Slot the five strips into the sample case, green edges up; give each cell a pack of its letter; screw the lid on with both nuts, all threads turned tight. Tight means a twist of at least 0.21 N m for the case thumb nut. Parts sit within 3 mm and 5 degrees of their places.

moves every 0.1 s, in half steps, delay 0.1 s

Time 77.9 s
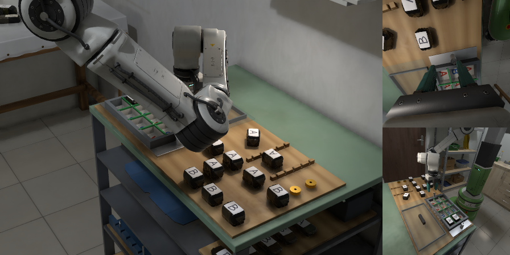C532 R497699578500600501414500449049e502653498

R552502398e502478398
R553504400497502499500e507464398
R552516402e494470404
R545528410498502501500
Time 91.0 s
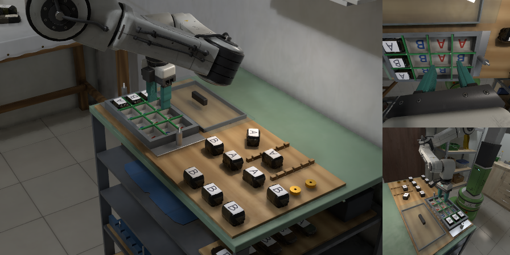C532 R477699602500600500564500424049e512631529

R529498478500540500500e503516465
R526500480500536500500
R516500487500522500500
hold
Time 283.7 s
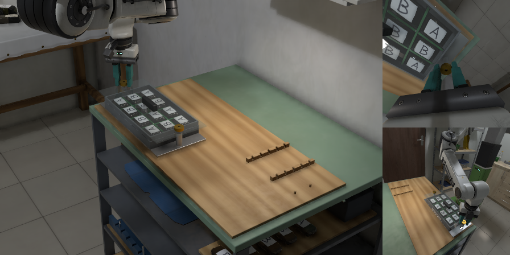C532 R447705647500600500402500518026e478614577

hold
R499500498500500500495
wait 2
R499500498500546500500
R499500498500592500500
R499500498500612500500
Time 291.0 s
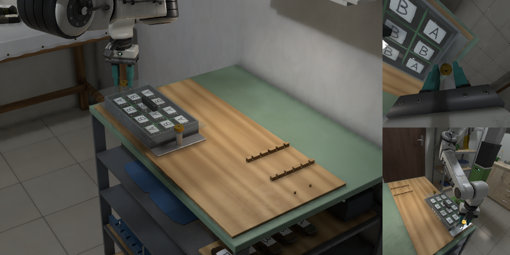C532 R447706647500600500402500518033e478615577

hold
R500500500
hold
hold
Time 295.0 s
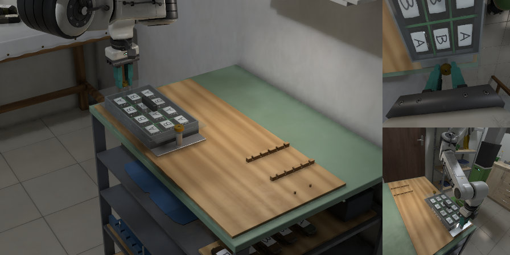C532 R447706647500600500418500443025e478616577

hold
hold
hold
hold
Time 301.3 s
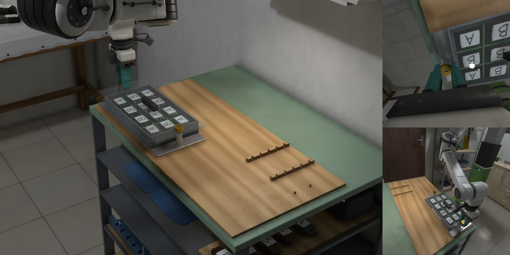C532 R447706647500600500546500411025e478616577

R500498500500532500500
R500498500500534500500
R500498500500534500500
R500498500500534500500
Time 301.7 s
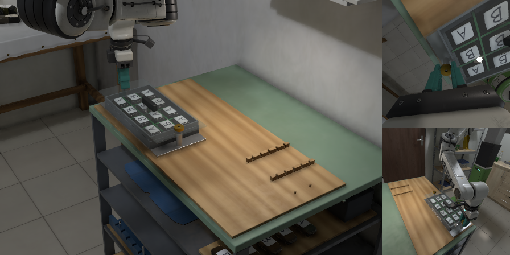C532 R447706647500600500524500403025e478616577

R500498500500534500500
R500498500500532500500
R498498501500520500500
hold
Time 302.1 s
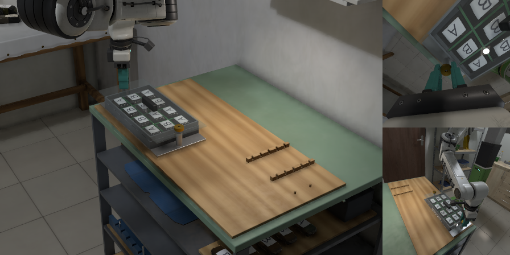C532 R447706647500600500501500400025e478616577

hold
R500498500500502500512
hold
hold
hold
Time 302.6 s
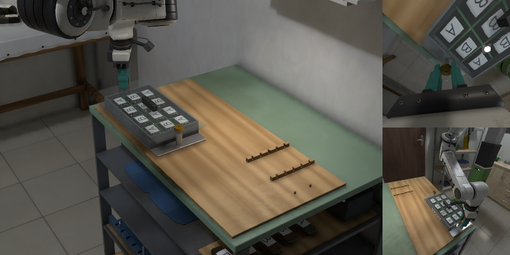C532 R447706647500600500498500400026e478616577

R499498498
hold
hold
R500500500
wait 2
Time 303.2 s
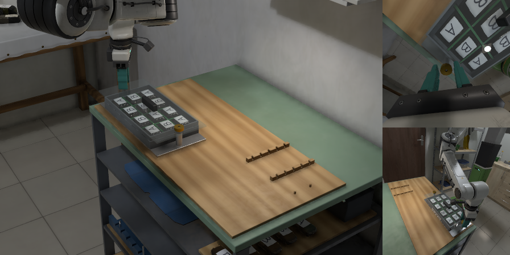C532 R447706647500600500497500400037e478616577

R500474500
R499448498500500500523
R499420485
R498408465
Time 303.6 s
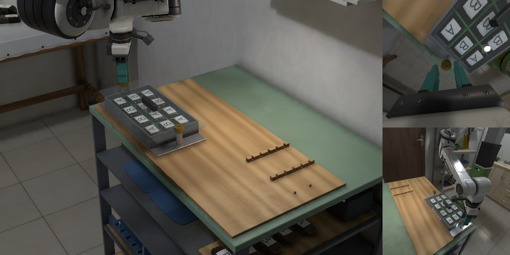C532 R447699646500600500497500400037e480613577

R496410444
R494426427
R494448431
R496464448
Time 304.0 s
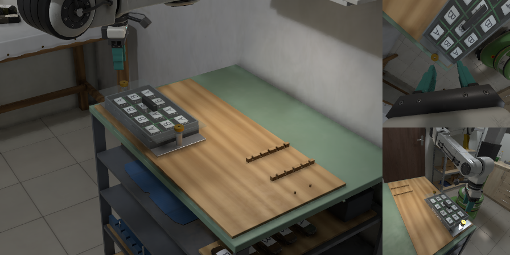C532 R446682634500600501497501400056e492601571

R497482472
hold
hold
R499500498
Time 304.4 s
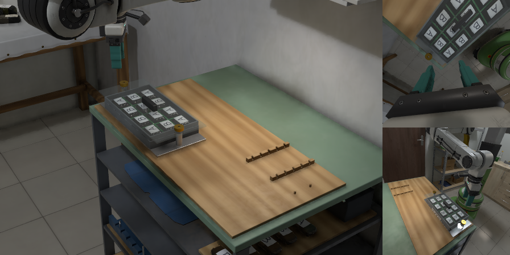C532 R446678629500600500497500400060e496598568

hold
hold
hold
hold
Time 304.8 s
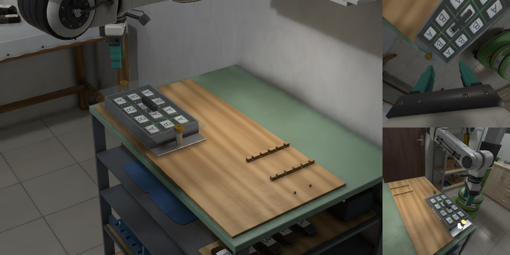C532 R445678629500600500497500400060e496598568

hold
hold
hold
hold
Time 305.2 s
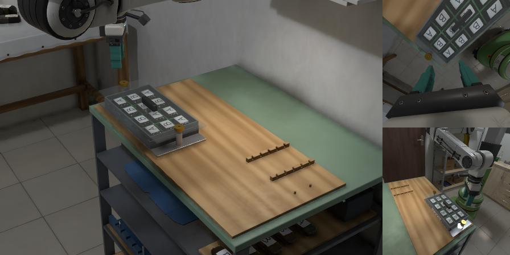C532 R445678629500600500497500400060e496598568

done
